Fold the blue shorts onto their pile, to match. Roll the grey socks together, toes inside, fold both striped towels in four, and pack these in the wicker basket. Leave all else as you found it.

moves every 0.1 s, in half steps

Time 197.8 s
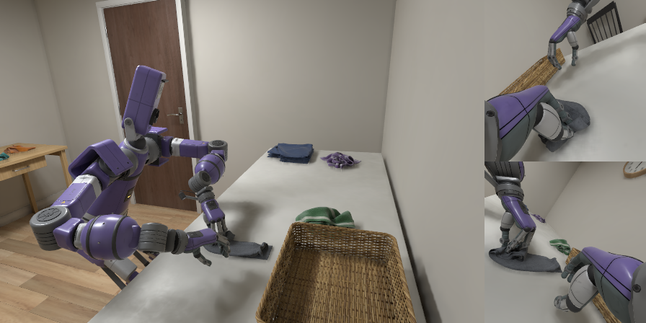C517 R471630441535591522577459548036t515521625i521572625m504573625r487573621e365593427 L466643488507599489448513584002t515465626i523449626m504447625r487450623e465587587

Lt506455476i495526487m501512494
Li494525487
Lr502507496
L496506503m501512494
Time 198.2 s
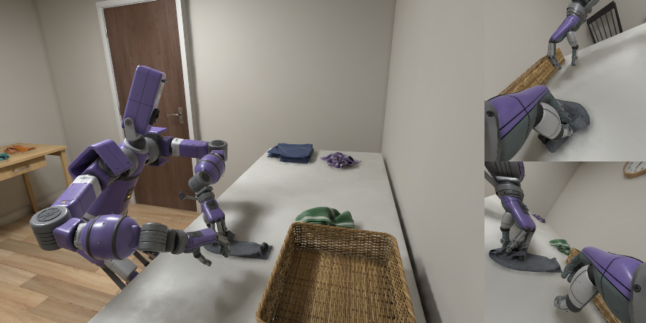C517 R471630441535591522577459548036t515521625i521572625m504573625r487573621e365593427 L466643488507599489448513584000t515464625i522449626m504448625r487452622e465587587

L489504508t506456476i496527486
L480502514500498502500e501496506
L469500518r500502499
L461498521502496500500
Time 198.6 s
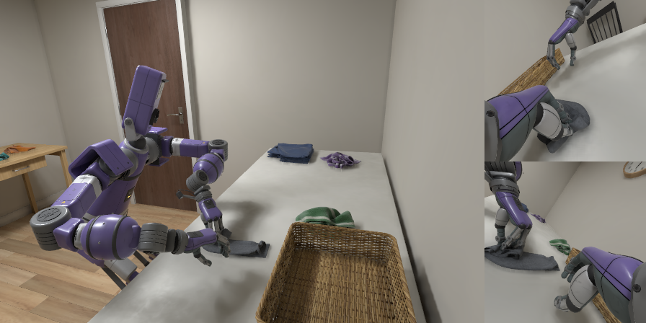C517 R471630441535591522577459548036t515521625i521572625m504573625r487573621e365593427 L462642490507599489447513584000t515464625i521449626m505448625r488456620e465587589

L458498524
L459498522502498502500
L465500521r501502499
L471500517502498502500
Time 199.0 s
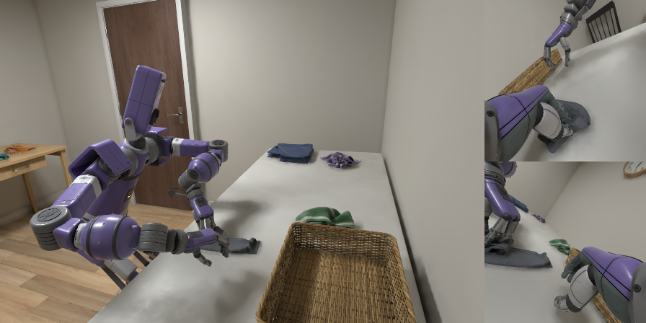C517 R471630441535591522577459548036t515521625i521572625m504573625r487573621e365593427 L454642494506599490446512583000t515463625i521449626m505448625r488456620e465588590

L476500512m500513493e500496500
L483500507e500494498
hold
hold
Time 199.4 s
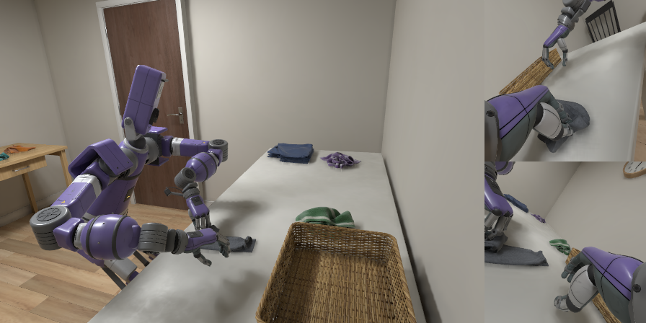C517 R471630441535591522577459548036t515521625i521572625m504573625r487573621e365592427 L451642496506599491445511583000t515464625i521449626m508448625r489456620e465587590

hold
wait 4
L502494498503498504500
L503488495505496505500
L507478493510492508500
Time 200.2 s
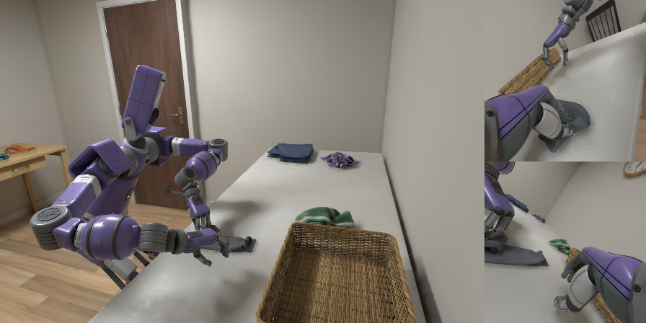C517 R471630441535591522577459548036t515521625i521572625m504573625r487573621e365592427 L451641496504600493444508582000t515464625i521449626m509448625r489457620e465586589

L510474490514490510500
L512474488516488511500
L516476487517486513500
L518480487517484513500
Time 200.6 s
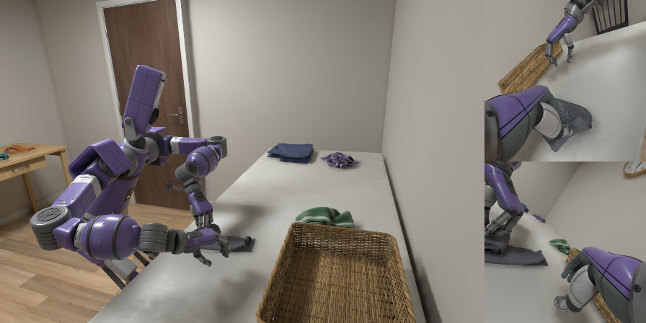C517 R471630441535591522578459548036t515521625i521572625m504573625r487573621e365592427 L453636494497600504437495577000t515464625i521449626m509448626r489457619e464581583

L520482486517484513500
L522486486515484514500
L524490486513484514500
L522494486512486512500
